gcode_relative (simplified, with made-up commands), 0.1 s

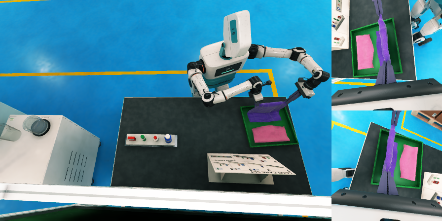R 442 110 170, 25 29 -92, 95 -23 18, 2. L 495 322 170, 9 -37 -92, -95 24 -18, 2. Base. Camera 816 -606 1375, -41 5 -91, 29 95 -8

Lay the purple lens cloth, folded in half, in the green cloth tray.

T1 G91 G1 X-12.6 Y3.2 Z-10.5 A0.4 B2.2 C0.0 S2.0
T2 G91 G1 X-12.6 Y3.2 Z-10.6 A0.5 B2.2 C0.0 S2.0
